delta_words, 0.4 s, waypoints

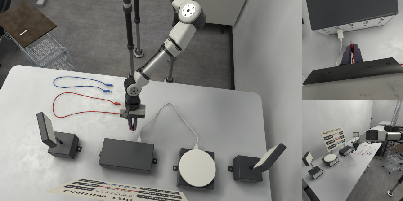R -72 1023 377, -3 88 -47, -100 0 6, 10. Base. Camera 1089, 1 89 45, 100 -1 0

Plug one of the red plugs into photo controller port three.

R left 2 down 8 near 17 cw 3 close 10 B500500500
